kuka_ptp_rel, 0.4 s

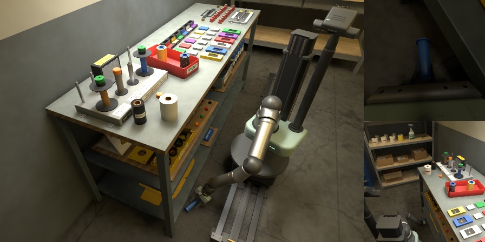R joints -22 112 -35 79 2 -31 40, 544 -137 28, 52 -26 -81, -9 -96 26, 42. Torso joints 136. Base. Camera 1182 395 1546, -52 -53 -67, -70 71 -1

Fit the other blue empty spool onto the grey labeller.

PTP_REL {A1 0.38, A2 0.59, A3 -0.17, A4 -1.31, A5 0.10, A6 0.65, A7 -0.05}
GRIP(24.7)
